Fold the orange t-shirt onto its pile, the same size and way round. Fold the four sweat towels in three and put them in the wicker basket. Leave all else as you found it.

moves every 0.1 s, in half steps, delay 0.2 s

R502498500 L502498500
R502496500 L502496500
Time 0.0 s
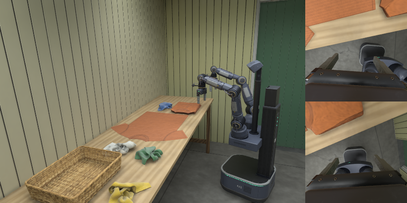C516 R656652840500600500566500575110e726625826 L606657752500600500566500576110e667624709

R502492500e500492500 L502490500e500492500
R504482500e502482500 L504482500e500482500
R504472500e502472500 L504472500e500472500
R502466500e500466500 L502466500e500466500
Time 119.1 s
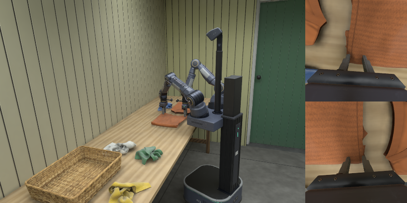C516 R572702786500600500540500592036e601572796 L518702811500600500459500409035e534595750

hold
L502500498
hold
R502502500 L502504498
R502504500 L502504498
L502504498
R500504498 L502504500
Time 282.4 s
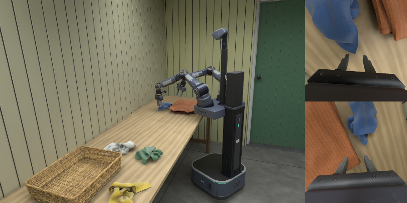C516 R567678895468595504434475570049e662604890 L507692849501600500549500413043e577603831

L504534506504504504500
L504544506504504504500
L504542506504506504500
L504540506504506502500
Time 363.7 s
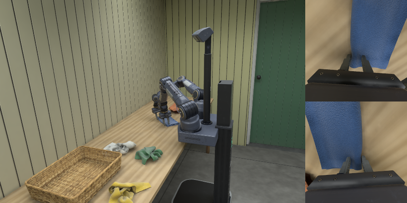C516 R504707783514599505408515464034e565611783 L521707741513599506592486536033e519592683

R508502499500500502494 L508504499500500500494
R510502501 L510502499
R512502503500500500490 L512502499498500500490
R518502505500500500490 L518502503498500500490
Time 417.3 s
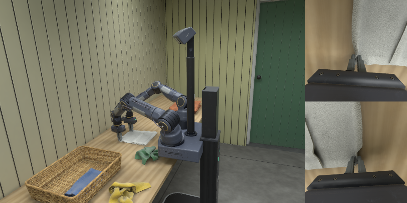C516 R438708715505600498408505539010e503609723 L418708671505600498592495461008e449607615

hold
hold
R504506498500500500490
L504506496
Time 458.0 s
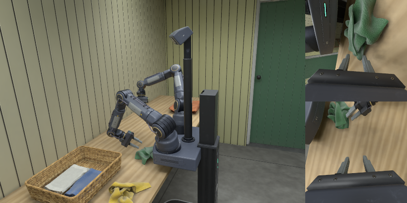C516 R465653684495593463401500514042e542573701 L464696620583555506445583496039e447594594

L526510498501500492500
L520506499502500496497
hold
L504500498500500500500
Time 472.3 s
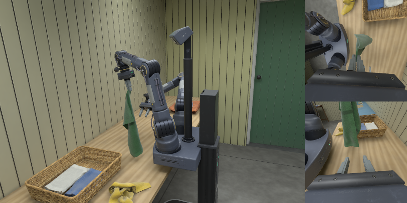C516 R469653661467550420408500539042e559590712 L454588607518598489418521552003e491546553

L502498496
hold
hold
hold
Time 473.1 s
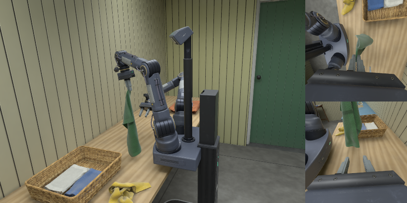C516 R469653661467550420408500539042e559590712 L454588607518598489417521552003e491546553

hold
hold
hold
hold
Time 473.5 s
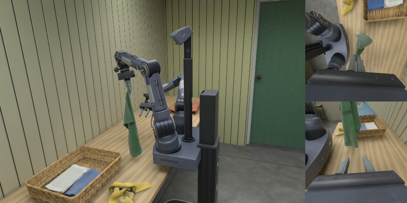C516 R469653661467550420408500539042e559590712 L454588607518598489417521552003e491546553

L502498496502504500500
R500498498 L502498496502508500500
R500498498500498500500 L502498496500512502500
L502498498500514502500
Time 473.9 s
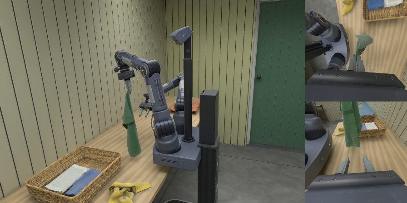C516 R469653661467550420408500539042e559590712 L454588607518598489418521554003e491546553

R500498498 L502498498500514500500
R500496498500498500500 L500498496502516500500
L500498496502520500500
R500496498500496500500 L502496496502522500500
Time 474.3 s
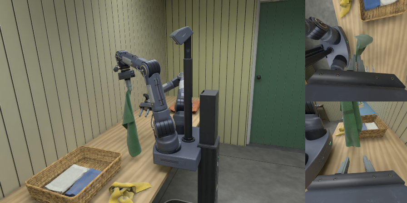C516 R469653661468550420407500538042e558590712 L454588607516598487424520561003e491546553

L502496496500524500500
R500496498502496500500 L502498496500528502500
R500496496502496500500 L502498496502530502500
R498496496500496500500 L502498496502532500500
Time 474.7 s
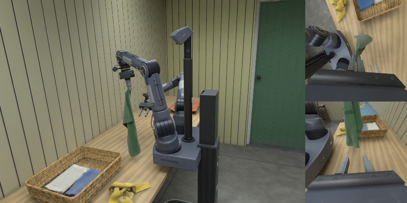C516 R468653661469550419407500535042e557591712 L454587607514598486435520573003e491546553

R498496498500496500500 L502496496502534500500
R498496498500496500500 L502496498502536502500
R500496498500494502500 L502496498502538502500
R500496496500494502500 L502498496502536502500
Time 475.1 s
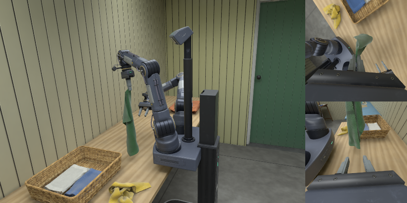C516 R468652661472550418405500532042e556591713 L454587607510598484454518587003e490546552

R498494498500494500500 L500498496502536500500
R498494498 L500498496502538500500
R498496498502496500500 L500498498502538500500
R500496496502494500500 L502498498502538502500
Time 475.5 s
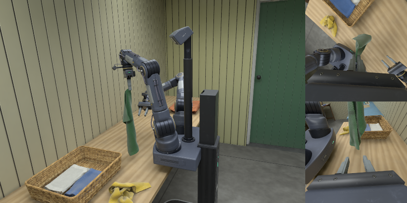C516 R467652661475550417404500529042e554592713 L454587607505599484479517596003e490546550

R500494496500494500500 L502498496502538502500
R498494498500496500500 L502498496502538502500
R498496498500496500500 L502498498500538502500
R498496496500494500500 L502498498500538500500
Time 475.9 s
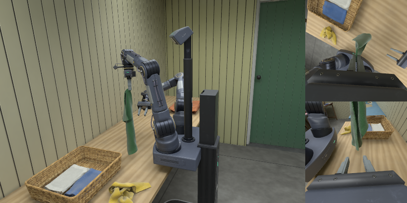C516 R467651661478550416403500525042e552592713 L454586607499599484505516599003e490545549

R500496496500494500500 L500498496500538500500
R498496496502496500500 L500498496502538500500
R498496498502496500500 L502498496502538500500
R498496498502494500500 L502498496502538500500
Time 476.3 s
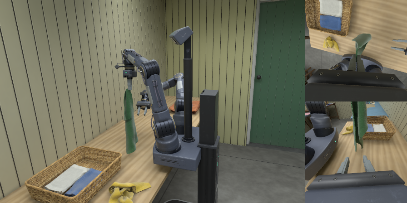C516 R466650661481550416402500522042e550592714 L454586607495599485532516593003e490545547

R498496496 L502500496500538500500e506498494
R498496496500496500500 L502500498500538500500
R500496496500494500500 L502498498500538500500
R500496498 L502498496500536500500
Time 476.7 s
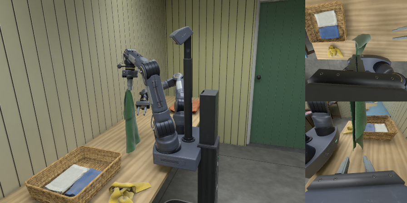C516 R465650661484551415402500519042e548592714 L454587607491599488556515581003e491545544

R498496496502494500500 L502498496500538500500
R498496496 L502500496500538500500
R498496496500494500500 L502500498502538500500
R498496498 L502498498502538500500
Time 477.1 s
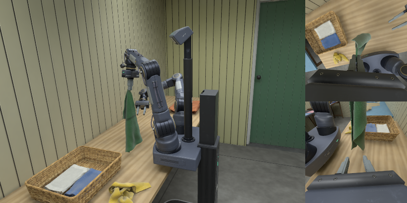C516 R465649661488551415401500514042e546593714 L454586607489599490576515563003e491545542

R498496496500494500500 L502498496500538500500
R500494496502494500500 L502498496500538500500
R498496496 L502498498500538500500
R498496496502496500500 L502498498502538500500
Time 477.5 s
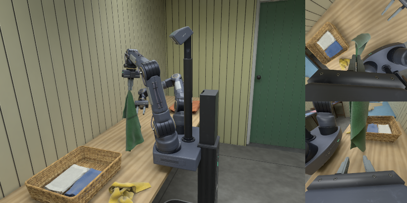C516 R464649661491551415401500511042e544593714 L454586607487599494590515540003e491545540

R498496496500494500500 L502498498500538500500
R498494496500494500500 L500500496500536500500
R498496498500496500500 L500500498500538500500
R500496498502496500500 L502498498500538500500
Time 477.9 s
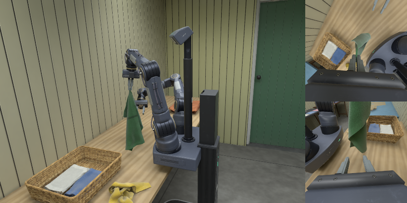C516 R464648660494552415400500507042e542594714 L454586607486599498598514515003e491546537

R500496496502494502500 L502498498500538500500
R498496496 L502500496500538500500
R498496496500496500500 L500500496502538500500
R498496498500494500500 L502500498500538500500
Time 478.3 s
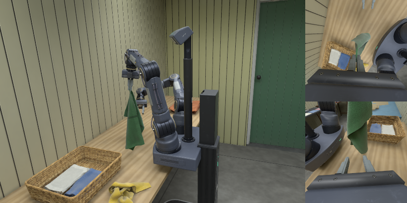C516 R463648660497553415400500504042e540594714 L454586607486599502598514488003e491546535

R498496498500494500500 L502500498500538500500
R498496498500494500500 L502500498500538500500
R500496496 L502498496502538500500
R498496496502496500500 L502500496500538502500
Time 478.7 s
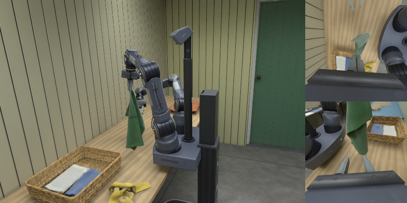C516 R462647660500552415400500500042e538595714 L454587607487599506591514461003e491546533

R498494496502496500500 L502500498500538502500
R498494496502494500500 L502500498500536500500
R500496496500494500500 L502500498500536500500
R500496496500494500500 L502502496500536500500
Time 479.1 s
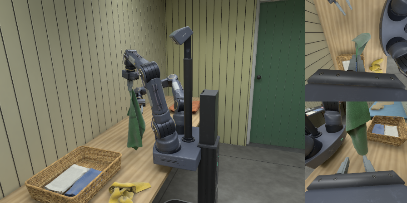C516 R462646660503553415400500497042e536595714 L454587607489599509578515439003e491546531

R498496496500496500500 L504502498500536500500
R498496496500496500500 L502502498500534500500
R500496496500496500500 L502502498500532500500
R500496496500496500500 L502502496500530500500
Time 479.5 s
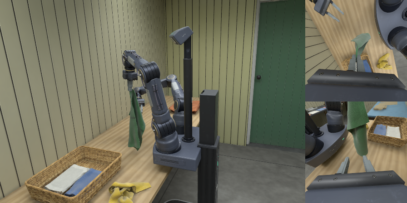C516 R461646660506553415400500493042e534595714 L454588607491599511559514421003e490547530

R498496496500496500500 L502506496502530500500
R498496496 L502510498502528500500
R500496496500496500500 L502512498500526500500
R500496496 L504514498500526500500
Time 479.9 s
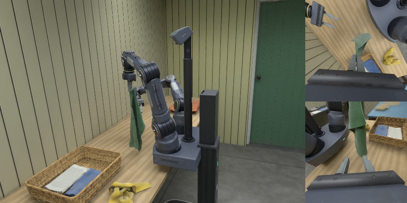C516 R460645659508553416400500490042e532596714 L454589607494599514541515410003e490547530

R500496496500496500500 L502514498500524500500
R500496496 L502516498500522502500
R500496496502498502500 L502516498500520502500
R500496496502498502500 L502516498500520500500
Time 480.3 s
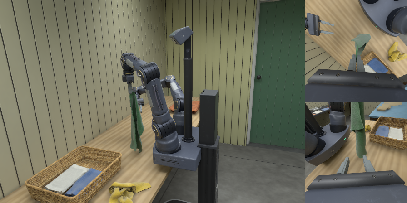C516 R460645659511553416401500488042e530596714 L454592607497599514524515404003e490547529

R500496494500496500500 L502514498500518500500
R500496496 L500514498500516500500
R500496498 L500512498500516500500
R500496498 L502510498500514500500
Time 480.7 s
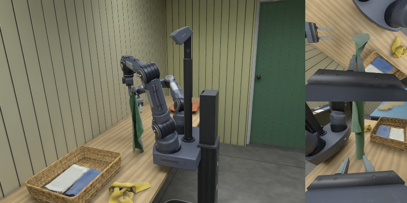C516 R460644658512553416401500486042e529596714 L454595607498599514511514402003e490547529

R500496496500498500500 L504510498500512500500
L502510498500512500500
L502508496500510500500
L502506498500508500500
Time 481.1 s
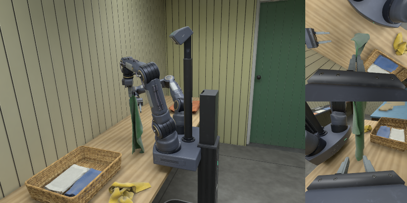C516 R459644658513553416401500485042e528596713 L454598607500599514501514401003e490547529

R500498496500498500500 L502504498500506500500
L502504498500506500500
hold
hold
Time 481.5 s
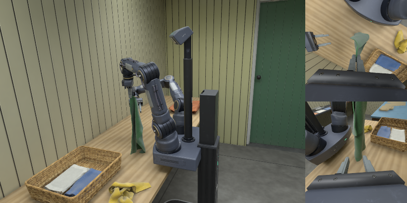C516 R459643658514553416401500484042e528596713 L454599607501599514496514401003e489547529

hold
hold
R502498498
hold
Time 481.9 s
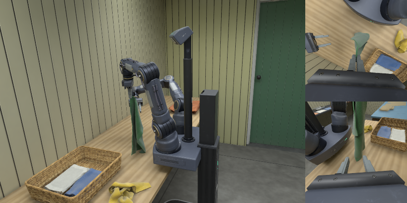C516 R459644658514553416401500484042e528596713 L454600607501599514495514401003e489547529

hold
hold
hold
hold
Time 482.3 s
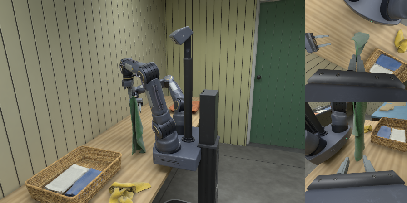C516 R459643658514553416401500484042e528596713 L454600607501599514495514401003e489547529

hold
hold
hold
hold
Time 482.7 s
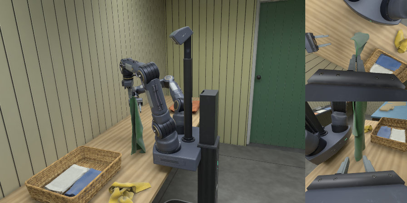C516 R459643658514553416401500484042e528596713 L454600607501599514495514401003e489547529

hold
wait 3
R500496494500498500500
R497492490500494500500
R495488484500490502500
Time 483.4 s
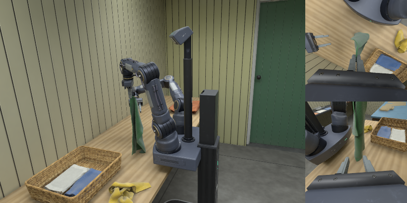C516 R459643658514553416401500484042e528596713 L454600607501599514495514401003e489547529

R493486480500488502497
R492486477500486500500
R492486475500484500500
R492488473500482500500
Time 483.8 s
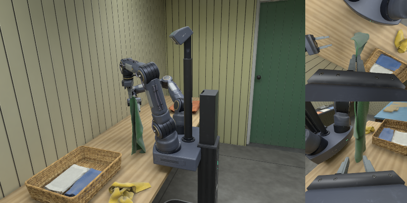C516 R458641655520553418403500477042e524596712 L454600607501599514495514401003e489547529

R492488473502482500500
R492492473502484500500
R492492471500484500497 L502498498
R492494469500484500500
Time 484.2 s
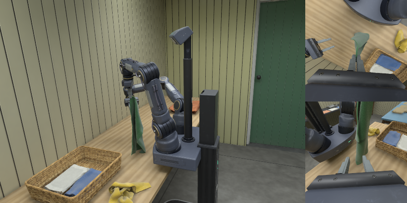C516 R456639650530553421406500465039e516597710 L454600607501599514495514401003e489547529

R494496470500484500500
R498498468500486502500
R501502464500488502500
R509502459500488500500
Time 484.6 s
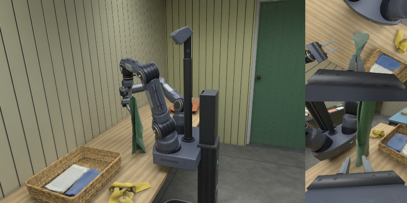C516 R454638644539553425411500454036e508599706 L454600607501599514495514401003e489547529

R517504457500488500500
R523506454500488500500
R527506452500488500500
R527506458500490500500
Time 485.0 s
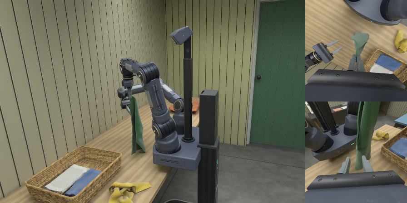C516 R456639636545553429415500447036e503599704 L454600607501599514495514401003e489547529

R523506464500492500500
R518506473500494500500
R513504481500496500500
hold
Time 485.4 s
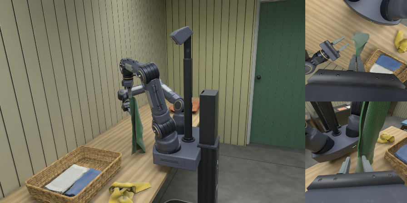C516 R460641628550553432419500441036e501599702 L454600607501599514495514401003e489547529

hold
hold
hold
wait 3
R506502498
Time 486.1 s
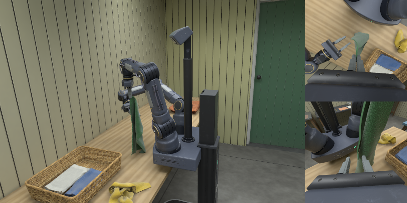C516 R461641626551553432420500440036e500599702 L454600607501599514495514401003e489547529

R508504495
R512506493
R513506491
R513508489
R513508489
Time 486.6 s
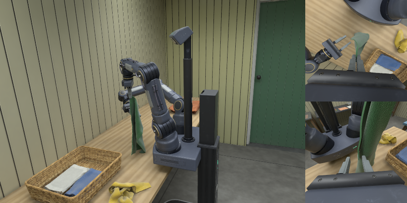C516 R462642625551553432420500440036e501599702 L454600607501599514495514401003e489547529

R513510487
R513508487e500514506
R513508489e500510504
R513508491
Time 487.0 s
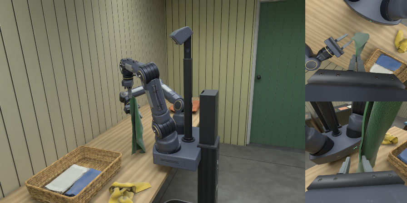C516 R465644623551553432420500440036e501599703 L454600607501599514495514401003e489547529

R513508491
R513508491
R512506493
R508504495
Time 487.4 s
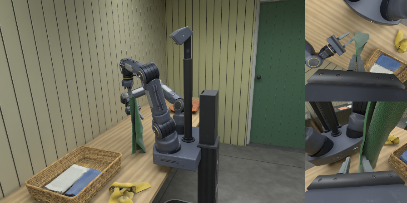C516 R467646621551553433420500440036e502600703 L454600607501599514495514401003e489547529

hold
hold
hold
R504498498
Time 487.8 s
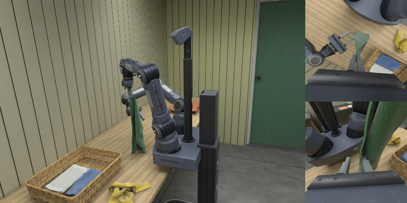C516 R469647620551553432420500440036e502600704 L454600607501599514495514401003e489547529

R502498498500500500488
R500498498
R498500496500500500476
R498500496
R498500496500500500471
